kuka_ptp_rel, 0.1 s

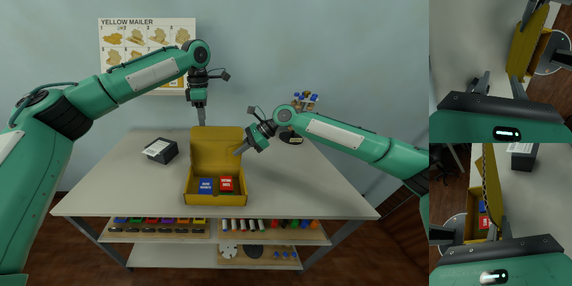R joints 88 47 -80 104 117 -62 -38, 578 -84 951, -1 71 -71, 100 1 0, 7. L joints 106 18 -81 77 104 -104 -27, 630 43 1061, 0 -5 -100, -100 -1 0, 48. Torso joints 491. Base. Head 0 35. Camera 144 -1 1299, 82 0 -58, 0 -100 0

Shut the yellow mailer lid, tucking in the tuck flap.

R: PTP_REL {A1 -0.14, A2 0.05, A3 0.05, A4 -0.06, A5 0.10, A6 0.10, A7 -0.15}
R: GRIP(0.2)
L: PTP_REL {A1 0.30, A2 -1.13, A3 -0.13, A4 1.04, A5 0.68, A6 0.57, A7 2.16}
